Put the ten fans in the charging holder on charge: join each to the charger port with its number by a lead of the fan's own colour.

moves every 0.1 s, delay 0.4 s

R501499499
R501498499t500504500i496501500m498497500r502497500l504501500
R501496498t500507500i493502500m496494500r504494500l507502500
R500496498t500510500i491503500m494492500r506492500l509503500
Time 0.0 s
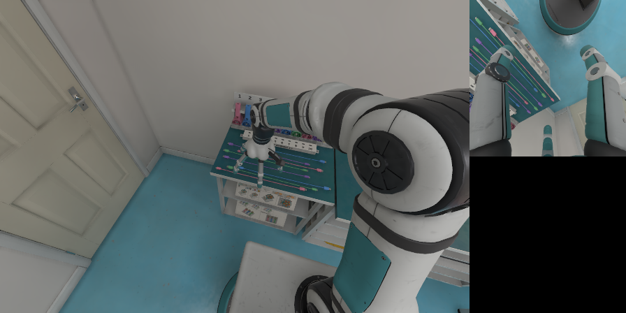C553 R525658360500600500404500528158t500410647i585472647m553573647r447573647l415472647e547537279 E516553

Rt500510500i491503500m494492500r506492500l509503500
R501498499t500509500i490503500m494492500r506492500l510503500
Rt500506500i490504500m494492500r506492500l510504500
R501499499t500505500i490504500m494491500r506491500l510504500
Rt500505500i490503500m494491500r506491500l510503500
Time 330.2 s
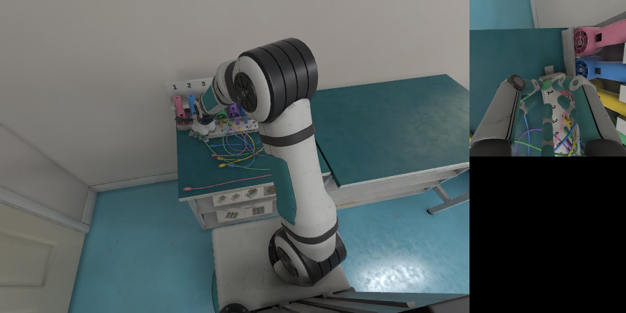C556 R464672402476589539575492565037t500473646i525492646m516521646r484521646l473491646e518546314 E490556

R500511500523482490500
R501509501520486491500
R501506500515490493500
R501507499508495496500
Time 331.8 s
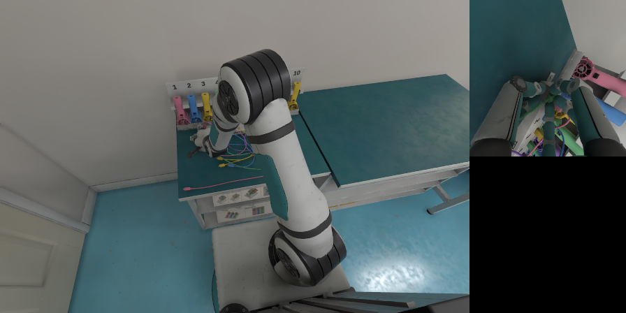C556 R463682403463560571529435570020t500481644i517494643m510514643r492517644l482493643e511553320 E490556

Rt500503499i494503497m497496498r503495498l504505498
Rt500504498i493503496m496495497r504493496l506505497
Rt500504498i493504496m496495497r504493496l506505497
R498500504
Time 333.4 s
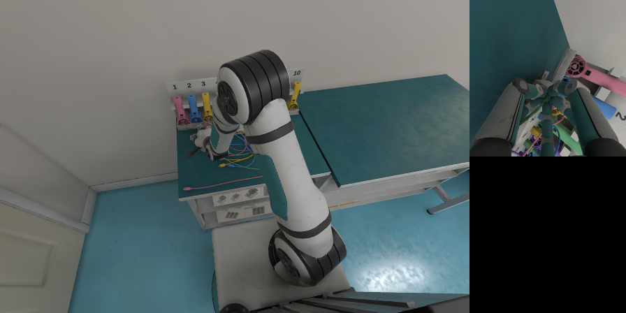C556 R463679403461554575532431565010t500485643i514494643m506509642r491511643l488492642e511553320 E490556

Rr503496497l500501500
Rm499500499
Rl501501499
hold
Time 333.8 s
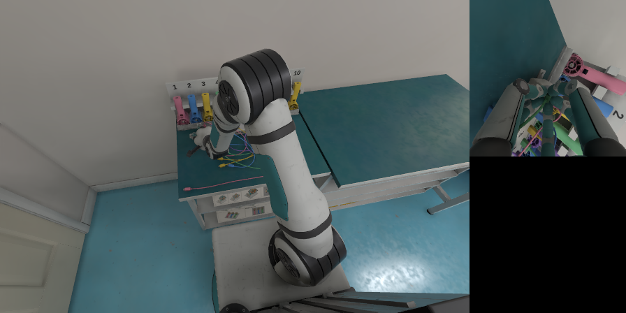C556 R462678404461553575532431565011t500485643i514494643m507510642r492512643l487494643e511553320 E490556

R501496497492501500500
R501493493483501499500
R502491492479502497500t500502499i495504497m499498499r504495496l502501499
R502493493478503495500t500503499i494504496m498497499r505493496l504501498
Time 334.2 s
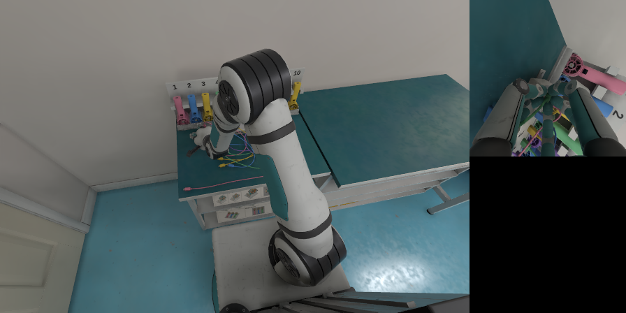C556 R462678404461553575532431565012t500485643i514495644m507510642r492512643l487494643e511553320 E490556

R501494494479503495500t500504498i493504495m497496498r506492495l505502497
R501495496480503494500
R501497497481504493500r507493494
R500497498481504493500t500502499l504501498
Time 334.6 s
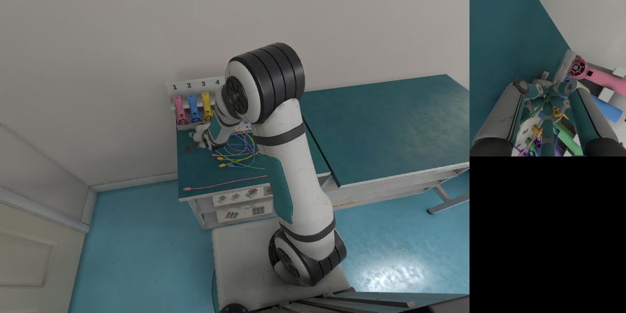C556 R462677401464568564532445577012t500485643i514495644m507510642r492512643l487494643e515548315 E490556

R500499499480504491500t500504498i492504496m496495497r506492495l506504497
R500500501477506488500
R500501502476507487500
R499502502481507488500
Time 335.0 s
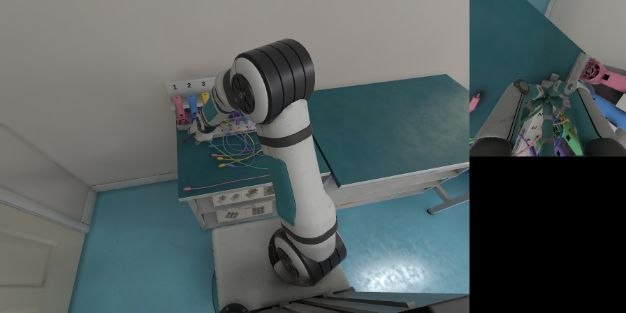C556 R463676399473587542533468589010t500486643i514495643m507509642r492511643l488494642e516546314 E490556

R500501503487506491500i491504496
R500500505494503495500t500501500i495503498m499498499r504495497l502502499
R500499507
R499499508
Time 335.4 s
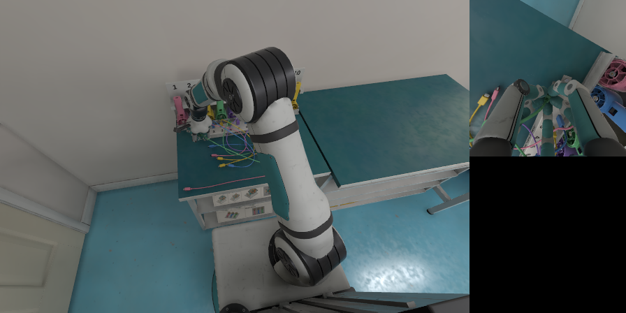C556 R463676399491599512538492592010t500486643i514495643m506509642r492511644l488495642e512554321 E490556

R499499508r504495497
R500499506
R500499504m498497499l503502499
Rt500502500
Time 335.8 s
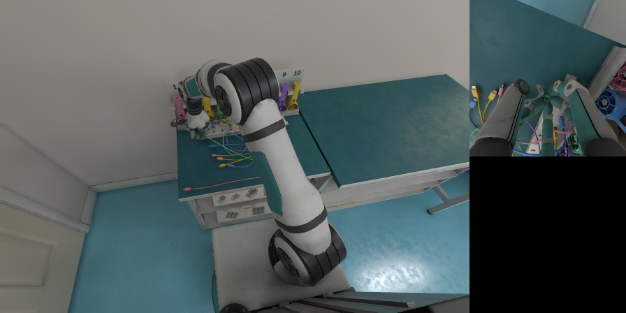C556 R463677401500600500542500591010t500486644i514495644m507509643r492512644l488495643e508560326 E490556

Rt500502499i494503496m498497498r505494496l503502498
R501498497t500504498i492504495m496495496r506493495l505503497
R501497496t500505498i490504495m495494496r507491495l507503497
Rt500502500i494503497m498497499r505494497l503502499
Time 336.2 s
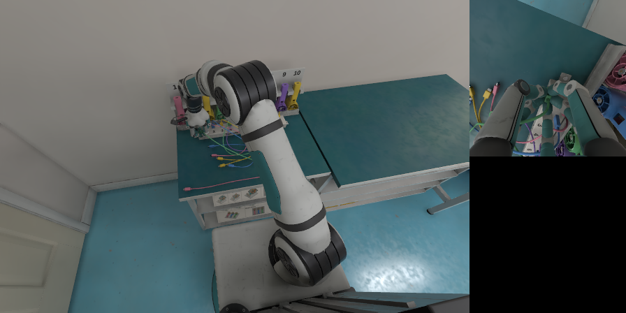C556 R462677404500600500542500591010t500486643i514494644m507509643r491511644l488495643e508562328 E490556

hold
Rt500503499i493503496m497496498l504502498
hold
R502494499t500506497i489505494m495493495r508490493l508504495
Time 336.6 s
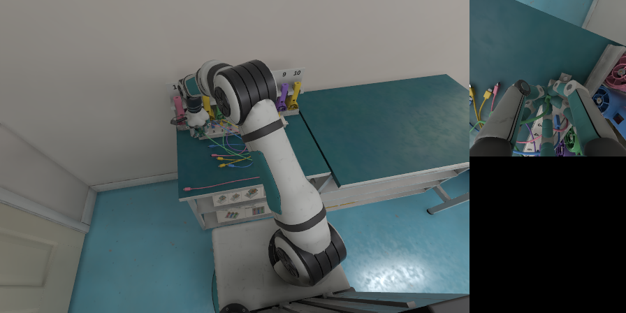C556 R462676403500600500542500591009t500487643i513495644m506509643r491511644l489495643e508562328 E490556

R502481499t500510494i483507490m491488491r511485489l514506491
R502466499499501500500t500510494i483507489
R502452499m491488491r512485489
R509447501t500511494i482507488m491487490r512484488l515506490
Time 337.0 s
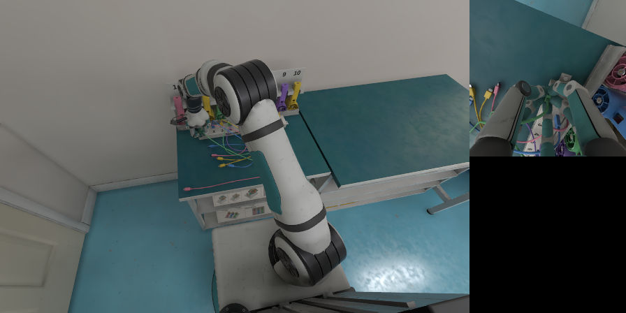C556 R462676403500600500542500591009t500487644i513494645m506509644r491511645l489495644e508562328 E490556

R525452505
R539463511499500500500t500513492i479508486m489485487r514482485l517507488
R549478516t500515491i477509483m487482485r516480483l520508486
R554489518499500499500t500514491l519507486
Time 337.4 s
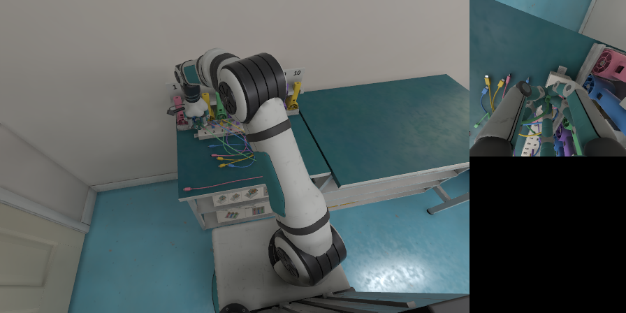C556 R463660403500600500543500590007t500488644i513495645m506508643r491510645l490496643e511557324 E490556

R556494518499500499500t500509494i483507489m491488490r512485488l513505491
R555496518t500510494
R555497518500500500500m491487490
R556499518t500510494
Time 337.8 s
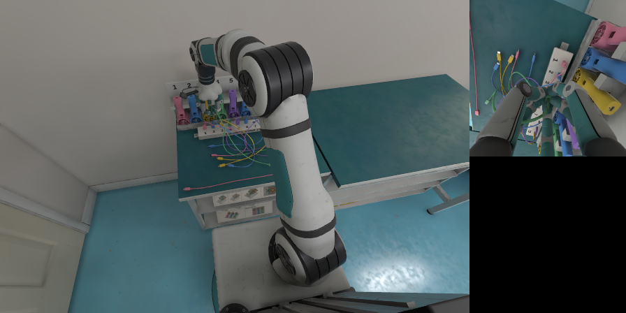C556 R480647409500600499543501590007t500489644i513495645m506508643r492510645l490496643e519550321 E490556

R556502518501500500500
R552510518
R544524516501500500500
R533539513
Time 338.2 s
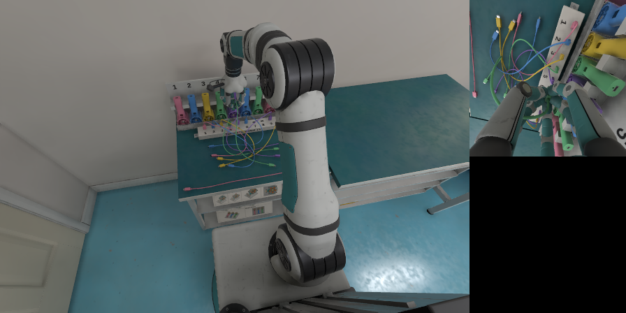C556 R505645417500600498543502590007t500489644i513495645m506508644r492510645l490496643e528550324 E490556

R517549509t500512493i480508487m489485488r513483486l516506489
R504549504t500514491i477508484m488483486r515481484l519507487
R499539501t500516489i475509481m486481483r516479481l521508484
R500524500
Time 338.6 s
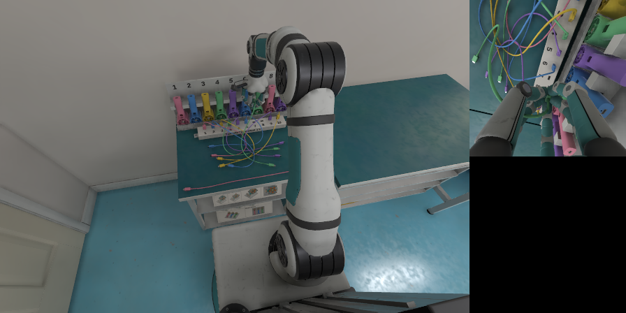C556 R525653425499600499543501590007t500489644i513495645m506508644r492510645l490496643e536553329 E490556

R500510499t500514491i477509483m487482485r516480483l519508486
R500502499501500500500t500510494i483507489m491487490r512485488l513506491
hold
R501499499
